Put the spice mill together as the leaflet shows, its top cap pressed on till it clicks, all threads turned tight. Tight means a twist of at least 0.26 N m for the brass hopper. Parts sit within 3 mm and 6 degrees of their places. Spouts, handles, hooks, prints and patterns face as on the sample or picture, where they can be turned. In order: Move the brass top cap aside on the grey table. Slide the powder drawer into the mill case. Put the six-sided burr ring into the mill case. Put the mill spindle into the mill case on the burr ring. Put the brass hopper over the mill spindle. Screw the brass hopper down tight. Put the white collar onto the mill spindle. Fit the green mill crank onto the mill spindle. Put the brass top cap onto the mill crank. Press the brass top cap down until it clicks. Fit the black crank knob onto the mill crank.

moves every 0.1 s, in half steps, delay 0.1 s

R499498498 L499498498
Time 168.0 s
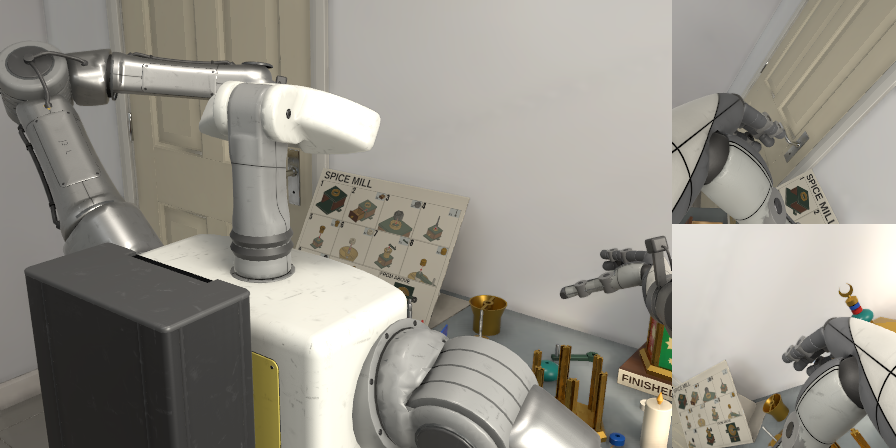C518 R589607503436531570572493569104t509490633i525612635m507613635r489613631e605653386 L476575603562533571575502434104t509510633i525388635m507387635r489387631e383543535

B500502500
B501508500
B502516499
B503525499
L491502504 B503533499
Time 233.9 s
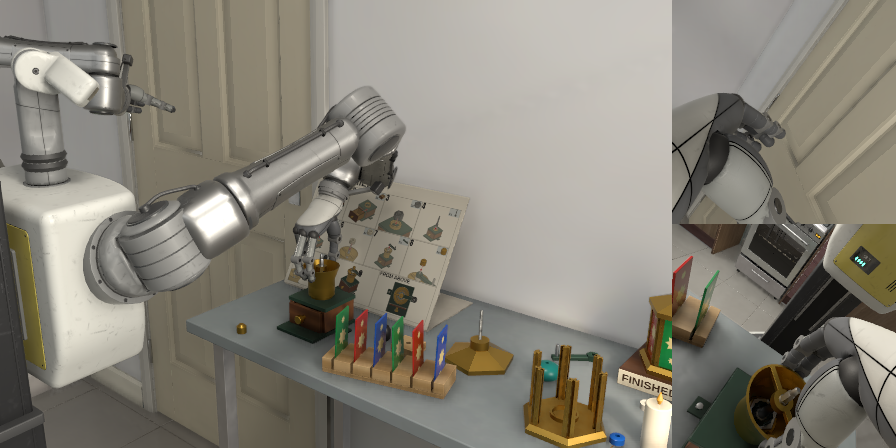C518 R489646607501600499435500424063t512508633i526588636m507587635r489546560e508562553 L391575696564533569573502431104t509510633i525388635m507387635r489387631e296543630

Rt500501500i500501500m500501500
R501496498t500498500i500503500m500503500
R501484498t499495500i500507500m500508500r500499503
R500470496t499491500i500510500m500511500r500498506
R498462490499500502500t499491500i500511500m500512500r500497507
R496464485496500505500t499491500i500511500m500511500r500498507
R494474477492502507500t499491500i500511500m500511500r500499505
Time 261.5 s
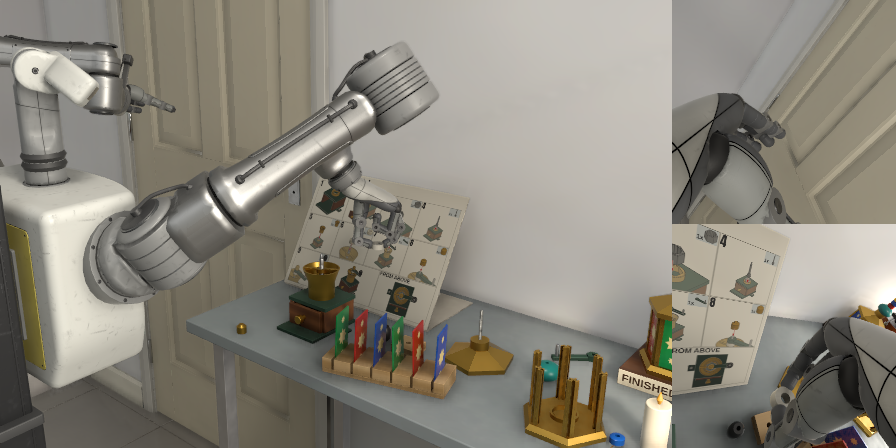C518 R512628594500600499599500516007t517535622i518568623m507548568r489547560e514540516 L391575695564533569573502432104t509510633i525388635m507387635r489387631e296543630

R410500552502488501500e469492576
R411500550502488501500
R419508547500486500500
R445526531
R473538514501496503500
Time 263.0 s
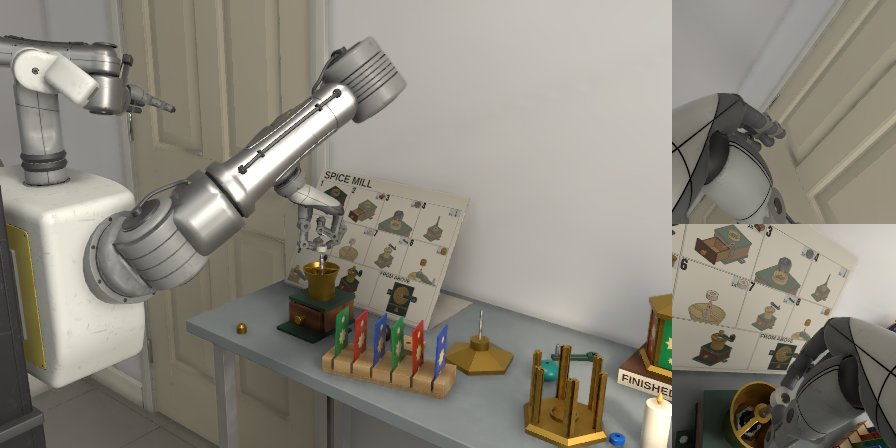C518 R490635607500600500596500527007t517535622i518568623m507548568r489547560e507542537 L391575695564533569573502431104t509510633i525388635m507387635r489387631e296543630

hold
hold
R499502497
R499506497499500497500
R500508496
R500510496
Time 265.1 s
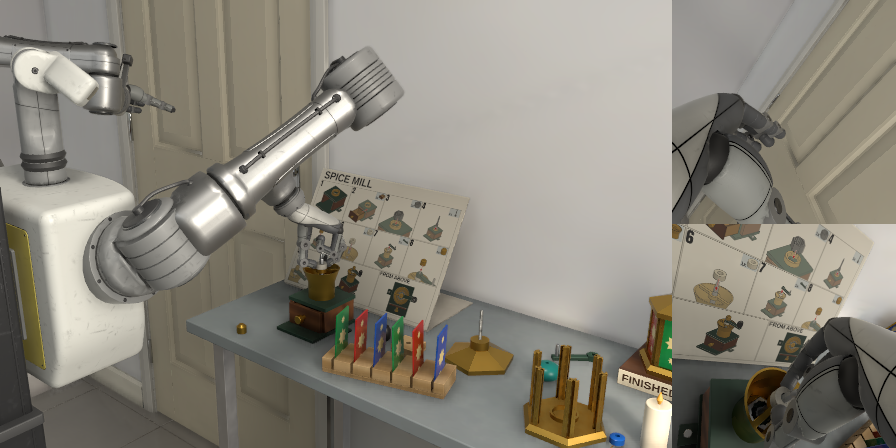C518 R490644607501600499596499527007t517535622i518568623m507548568r489547560e507546542 L391575696564533569573502431104t509510633i525388635m507387635r489387631e296543630

hold
Rt500504499i500496498
Rt500501500i500499500
Rt500499500i500501500
hold
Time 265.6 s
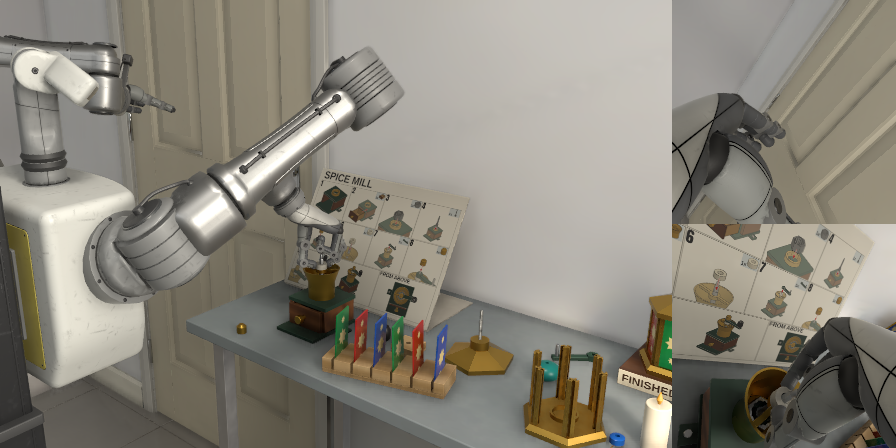C518 R490644607501600499596499527009t517534622i518569624m507548568r489547560e507546542 L391575696564533569573502431104t509510633i525388635m507387635r489387631e296543630

Rt500499500i500501500
R501494498t500499500i500501500
R501474498t499495500i499505500
R504454495500502500500t499491500i499508500m500499505r500498505
R529452485502504501500t498489500i499510500m500498508
R561462476505506503500t498489502i499510502m500499509r500499506
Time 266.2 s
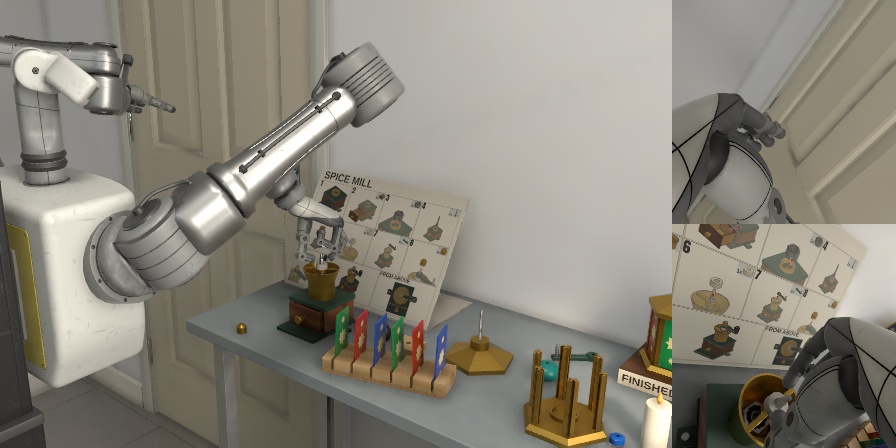C518 R491638607501600499597499526019t516527622i517576624m507547571r489545562e507542537 L391575696564533569573502431104t509510633i525388635m507387635r489387631e296543630

R587486467509508504500t498489505i499510505m500500507r500499506
R601506462511510505500t497489508i499510508r500499506
R603514461511510505500t497488509i500511509m500500502e540524424
R601514462511510505500t498488506m500500501e532520426
R601514462512510503500t498491503i500510503r500500501e531526428
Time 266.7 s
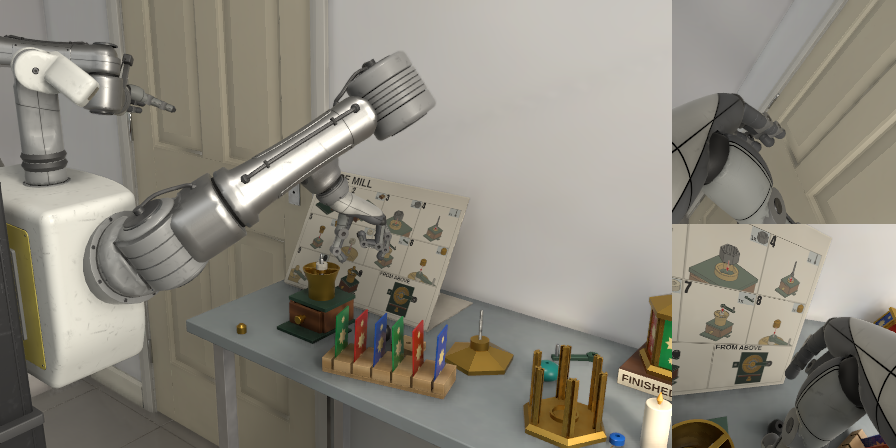C518 R512637599497600506598502519043t512510631i516592633m507547579r489544570e517546519 L391575695564533569573502431104t509510633i525388635m507387635r489387631e296543630

R601514462510510503500t498492501i500510501
R602514461509510504500t498492500i500510500
R603514461511512505500
R603514461512512503500
R601514462512510503500
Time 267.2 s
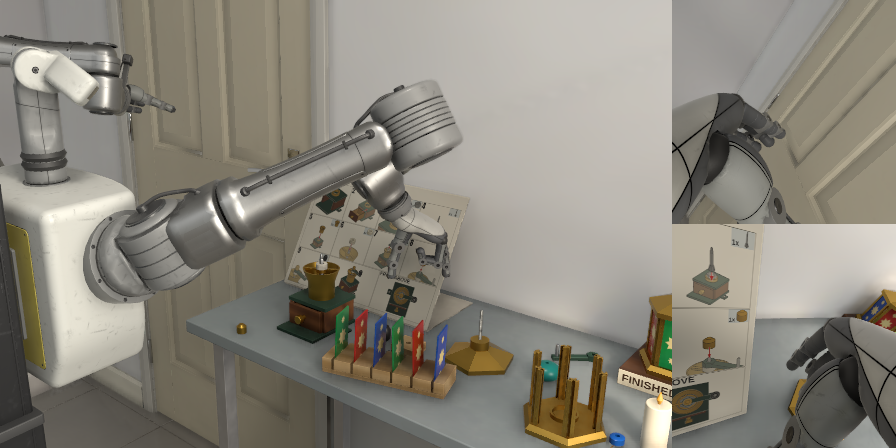C518 R543641589493598517599506508065t510496634i516607635m507547580r489544571e524555497 L391575695564533569573502431104t509510633i525388635m507387635r489387631e296543630

R601512462512510503500e509526460
R601512462512510503500e507524468
R600512464512510503500
R601514462509510504500
R601514462510512503500
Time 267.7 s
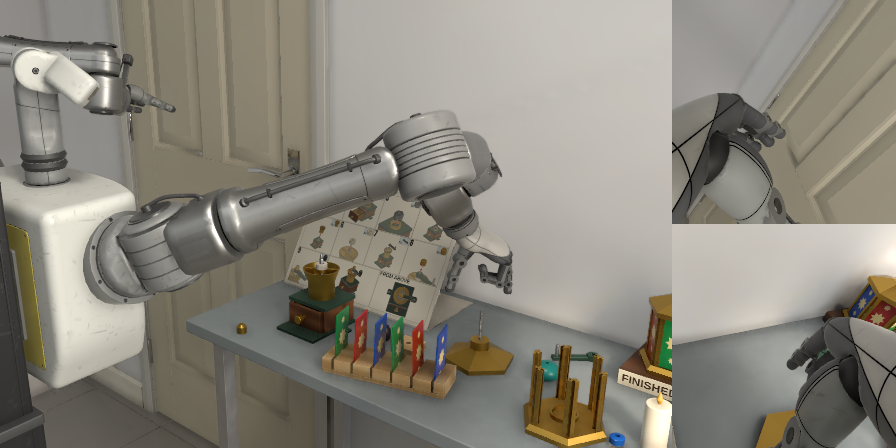C518 R571646579490596527599510500065t510496634i516607635m507547580r489544571e527563487 L391575695564533569573502431104t509510633i525388635m507387635r489387631e296543630

R600514464512512503500
R599514466512510503500
R600514464512510503500
R597518465512512503500
R588526470512510503500
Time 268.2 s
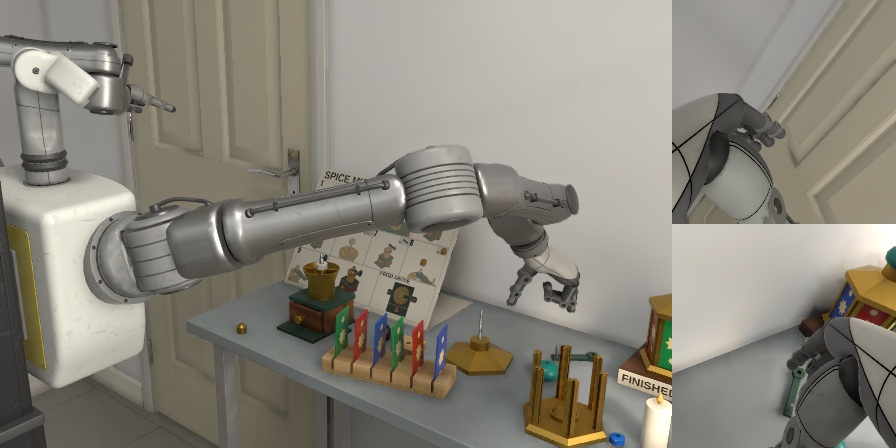C518 R596649571489593536599515492065t510496634i516607635m507547580r489544571e529572486 L391575695564533569573502431104t509510633i525388635m507387635r489387631e296543630

R558538482508506502500
R527546491
R504530500
hold
hold
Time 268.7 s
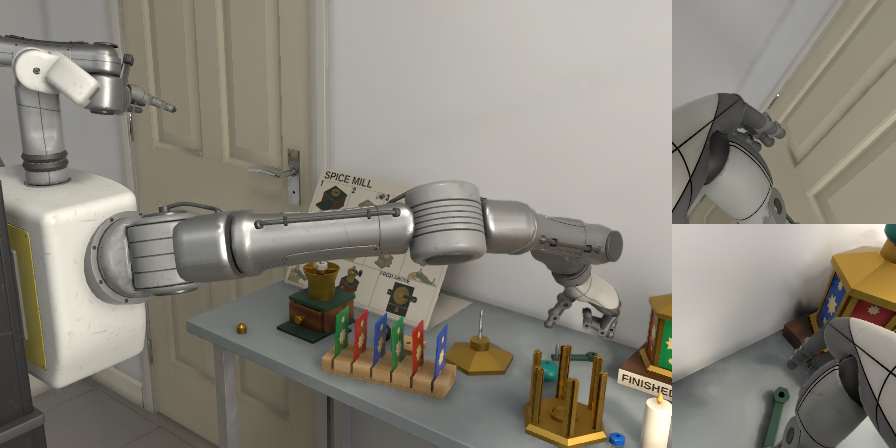C518 R610659566489591541598517489065t510496634i516607635m507547580r489544571e532583488 L392575695564533569573502431104t509510633i525388635m507387635r489387631e296543630

hold
hold
hold
R496498500e500496509
R495496502
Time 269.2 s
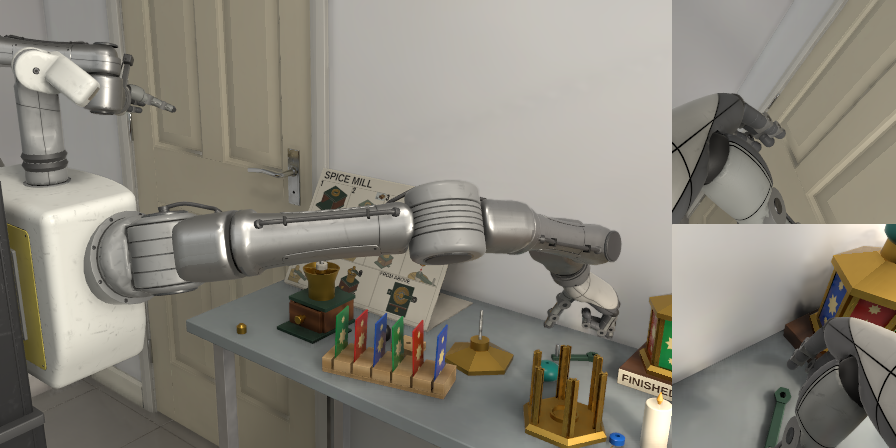C518 R610659566489591541598517488065t510496634i516607635m507547580r489544571e532583488 L391575695564533569573502431104t509510633i525388635m507387635r489387631e296543630

R495496502
R496498500
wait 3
Rt500499500i500501500
Rt499497500i500503500
Rt499495499i500504499
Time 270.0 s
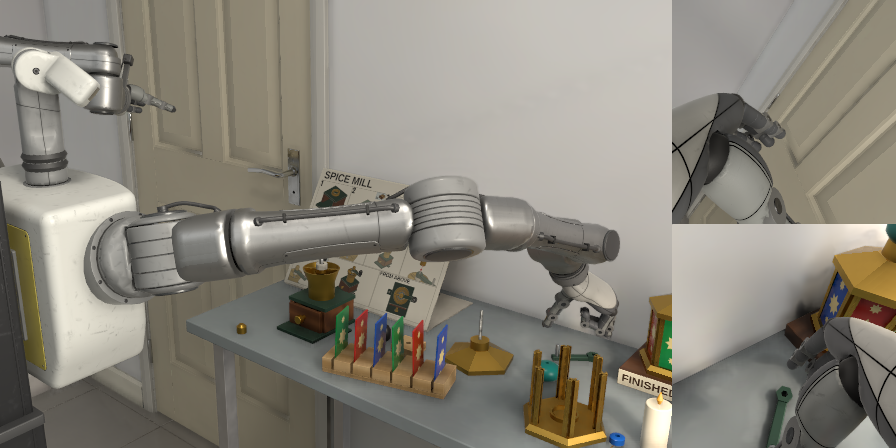C518 R609658567489591541598517488068t509494634i516609635m507547580r489544571e532582489 L391575695564533569573502431104t509510633i525388635m507387635r489387631e296543630

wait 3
Rt500499500
hold
hold
R498518499t501506501i500498500
R499538497t500506502
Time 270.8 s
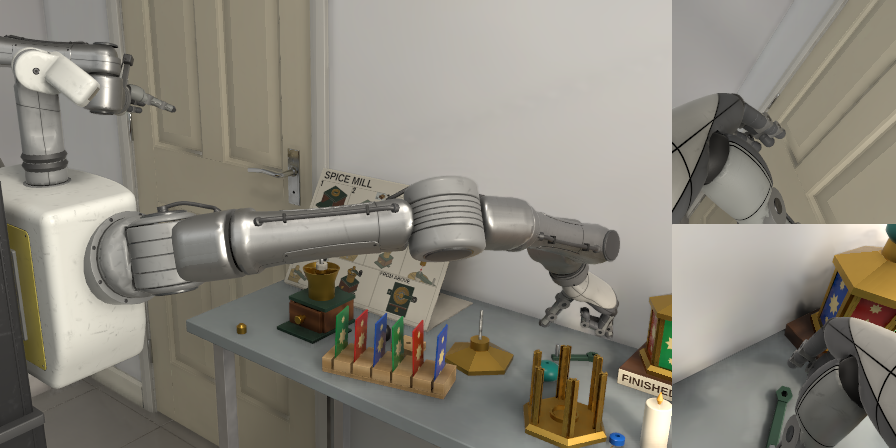C518 R609660566489591541598517488070t509491633i516608635m507547580r489544571e532583489 L391575695564533569573502431104t509510633i525388635m507387635r489387631e296543630

R499546497t500510502i500494501m500500498r500500498
R498542499t500501500i500503499m500500501r499500500
R498530499t499501500i500505499m500500501r499500500
R496518498t499504501i500502500m500500499r500500499
R496506500t499506501i500498500m500500496r501500497
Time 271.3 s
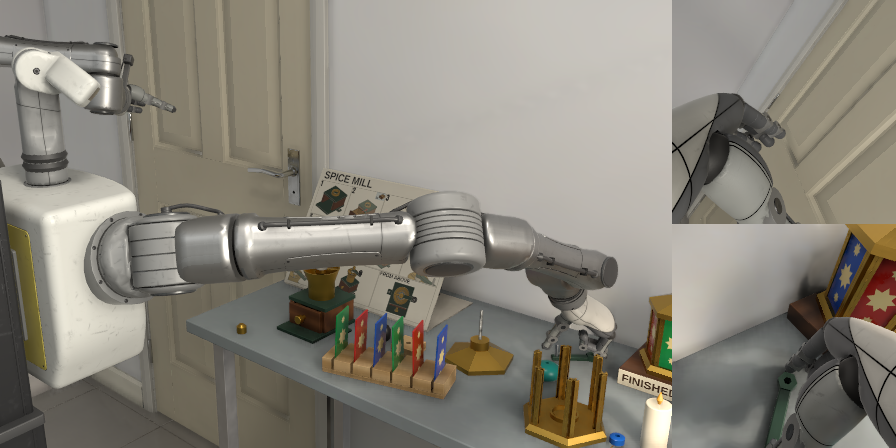C518 R610670566489591541598517488062t510497635i516605636m507547580r489544571e533588491 L391575695564533569573502431104t509510633i525388635m507387635r489387631e296543630

Rt499507501i500495501
Rt499506500i500493501m500500497r500500497
Rt499506500i500492502m500500497r500500497
Rt499504499m500500497r500500497
Rt499503500m500500497r500501497
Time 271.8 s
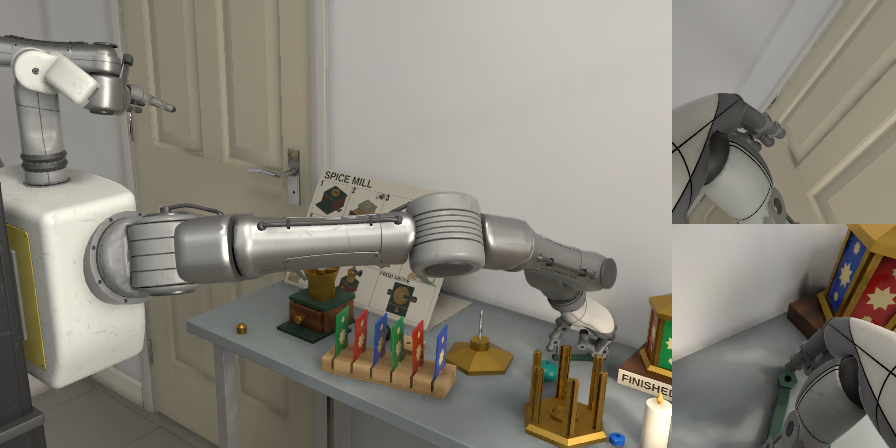C518 R610670566490591541598516488052t511506636i516601637m507547574r489544565e533588491 L391575695564533569573502431104t509510633i525388635m507387635r489387631e296543630

R497498501t499502500m500500497r500501497
Rt499503500m500500497r500501497
Rt499503500i500496500m500500497r500501497
Rt499504500i500497500m500501497
Rt499504500r500501499
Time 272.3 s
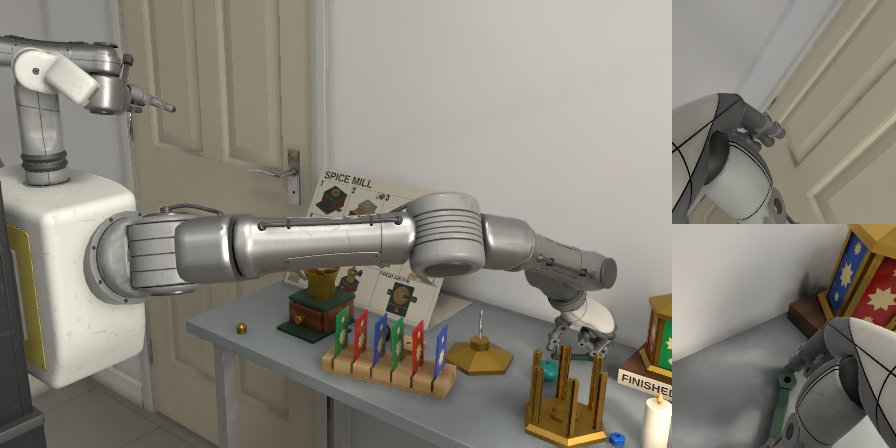C518 R610670566490591541598516488052t511505635i517601637m507547569r489545561e533588491 L391575695564533569573502431104t509510633i525388635m507387635r489387631e296543630

Rt499504500i500495500m500501499r500501499
Rt499503500m500501499
Rt499503500i500494501
Rt499504500i500493501
Rt499504500
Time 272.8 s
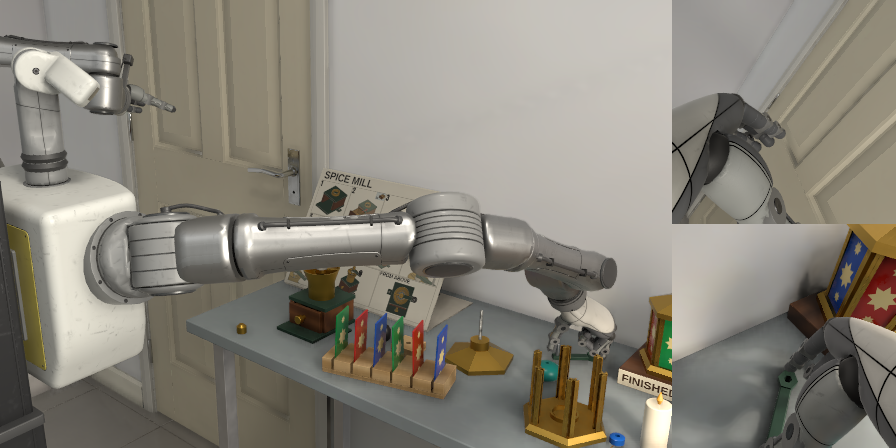C518 R610670566490591541598516488052t511506635i517601637m507549567r489546560e533588491 L391575695564533569573502431104t509510633i525388635m507387635r489387631e296543630

Rt499504499
Rt499504500
Rt499504500
R496494500t499505500i500493500
R496474500t499505500
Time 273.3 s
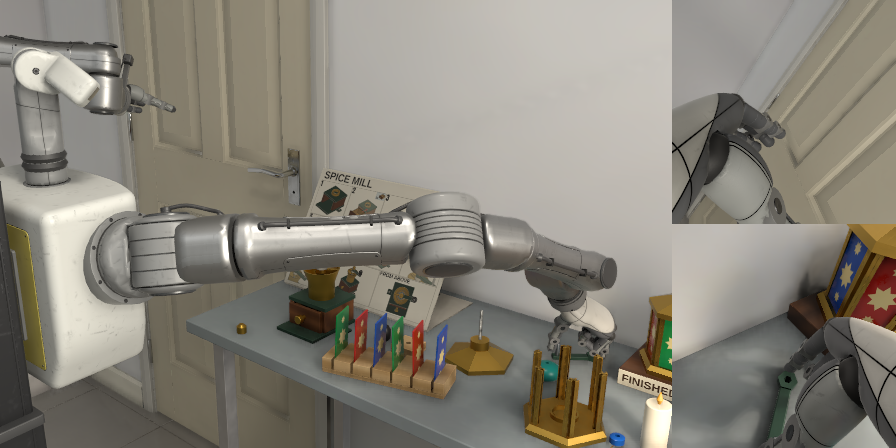C518 R610670566489591541598517488052t511506635i517599637m507549567r489546560e533588491 L391575695564533569573502431104t509510633i525388635m507387635r489387631e296543630

R493450501500502500500t499506500
R478434505500518500500t500507500
R463432508500536500500t500507500i500493500
R454436513500546500500t500507500
R453442515499550502500t500507500i500492500e485432535
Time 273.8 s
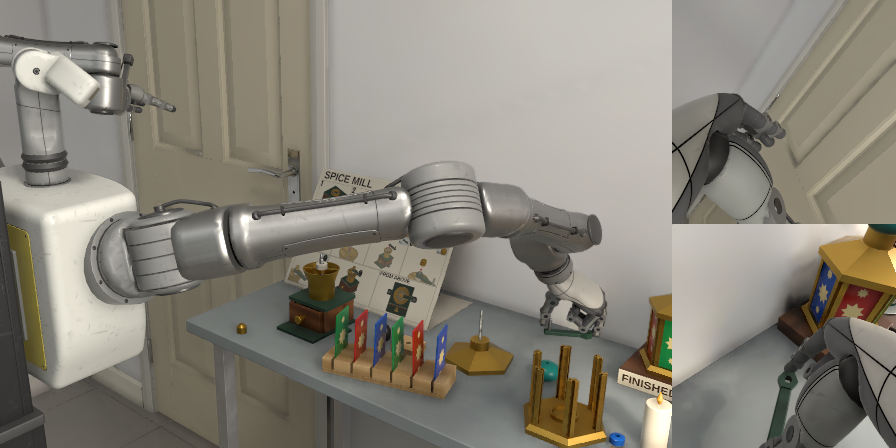C518 R603655568499590543593517467051t511506635i517599636m507549567r489546560e530573491 L391575695564533569573502432104t509510633i525388635m507387635r489387631e296543630

R450444516497550501500t500508500i500491501
R450446516497550501500t500508500
R451446514497550501500t499508500
R450444516498550499500t499508500i500490500
R449444517498552499500t499508500
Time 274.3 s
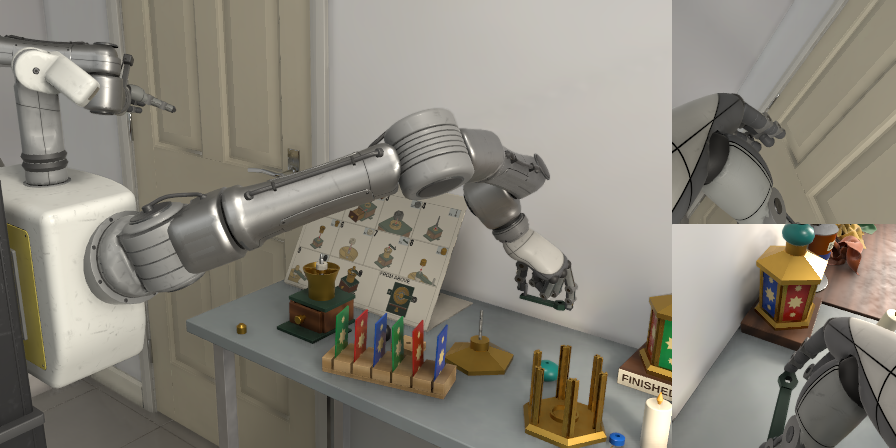C518 R592641572518590539568517429051t511507634i516599636m507549567r489546560e526559500 L391575695564533569573502432104t509510633i525388635m507387635r489387631e296543630

R449446517499552502500t499508500
R449448517499550502500t500508500
R453450515497546501500t500508500i501491501
R471468510497530501500t500509500
R488488503t499509500
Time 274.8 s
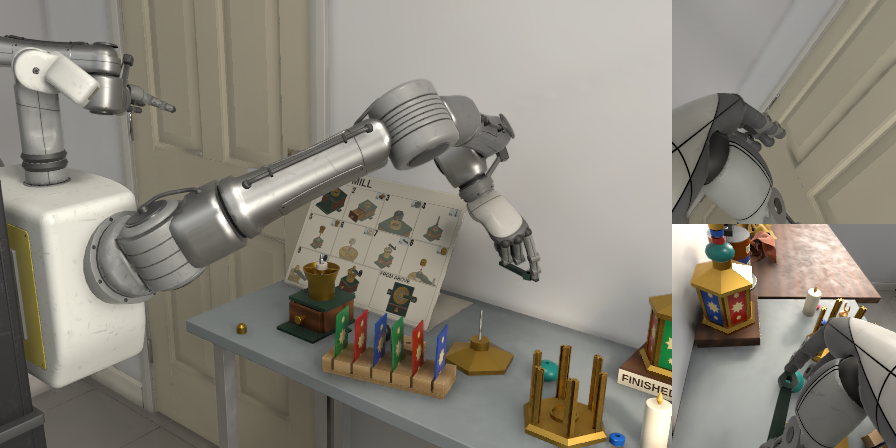C518 R581629576532590528535517408051t511507634i517599636m507549567r489546560e522553512 L391575695564533569573502432104t509510633i525388635m507387635r489387631e296543630

Rt499508500
Rt499508500
Rt499508500
Rt499508500
Rt499508500
R499498497t499508500
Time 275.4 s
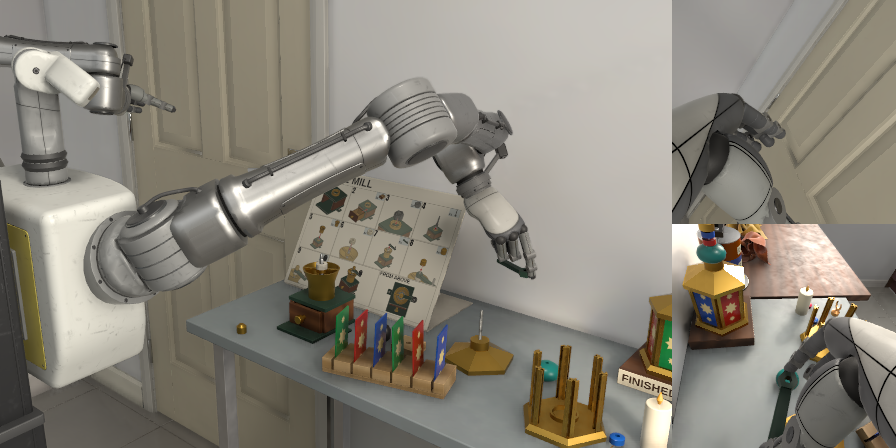C518 R580629576532591528534516407051t511507634i517599636m507549567r489546560e522553512 L391575695564533569573502431104t509510633i525388635m507387635r489387631e296543630

Rt499508500
Rt499508500
Rt499508500
Rt499508500
R488490503500512500500t499508500
R466474510500532500500t499508500
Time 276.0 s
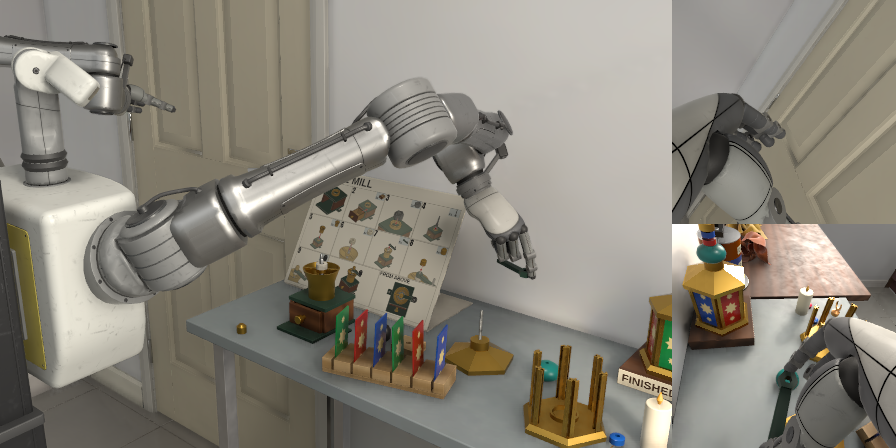C518 R580629576532591527533516407051t511507634i517599636m507549567r489546560e522553512 L391575695564533569573502431104t509510633i525388635m507387635r489387631e296543630

R448468519500544500500t499508500e482490556
R439472524500550500500t499508500
R435482524500550500500t499508500
R433492523500550500500t499508500
R433496523500550500500t499508500
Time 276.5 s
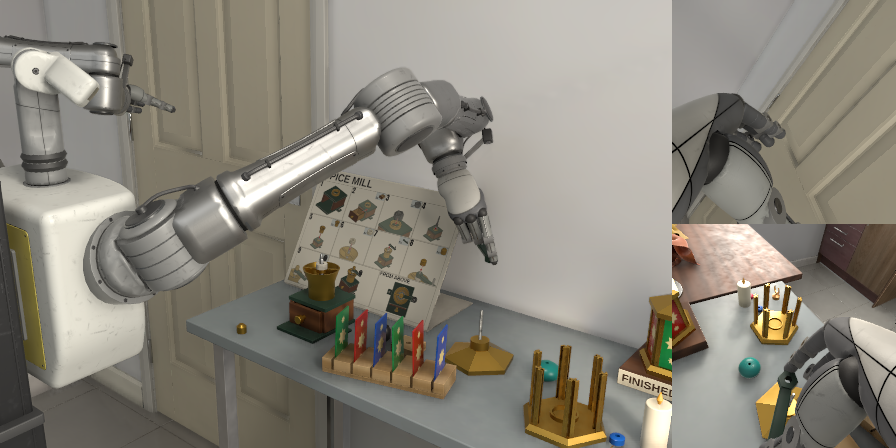C518 R565623582542590510487517402051t511507634i517599636m507549567r489546560e518552526 L391575696564533569573502432104t509510633i525388635m507387635r489387631e296543630

R432498525500550500500t499508500
R432500525499550502500t500508500i500491500
R432500525499550502500t500506499i500493499
R436500522500548500500t500498499i499504499m500498513r500497511
R458500513500532500500t500499500i499503500
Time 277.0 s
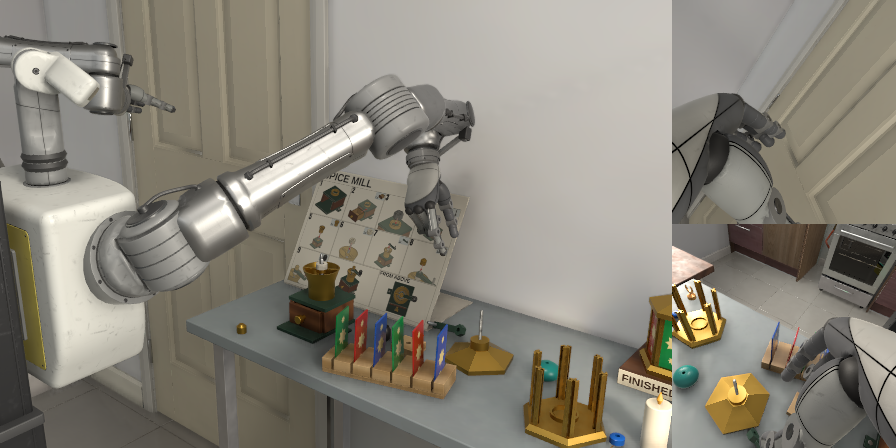C518 R549623587542590492449517416035t513516634i517587636m507549568r489546560e516556536 L391575696564533569573502432104t509510633i525388635m507387635r489387631e296543630

Rt500502500i499499500
Rt501503500i500496500r500500503
R500498496500500500500i500496500
R499498497t500502500i500495500
hold
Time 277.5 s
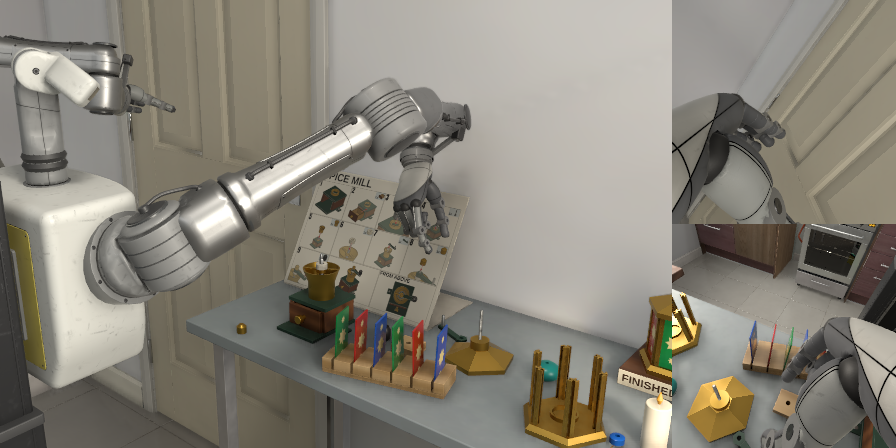C518 R545623588542590488441517421033t513517634i516587636m507547580r489543571e515557539 L391575695564533569573502431104t509510633i525388635m507387635r489387631e296543630

Ri500495499
Rt500502500i500494500
Rt500503500i500495500
Ri500495500
Rt501504500i500494500
